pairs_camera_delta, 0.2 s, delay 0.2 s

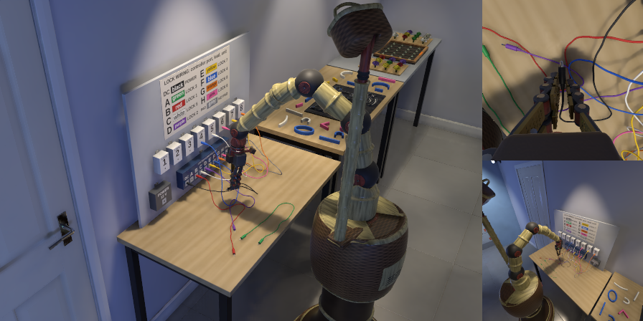R -34 111 2273, -9 87 48, -50 -45 74, 11. Base. Camera 1453, 1 -84 -54

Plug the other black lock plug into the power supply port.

position x=-104 y=+29 z=-53 rotation rx=+0.0 ry=+23.5 rz=+16.4 grip=-11 | base forward=+0 left=+0 turn_left=+0.0
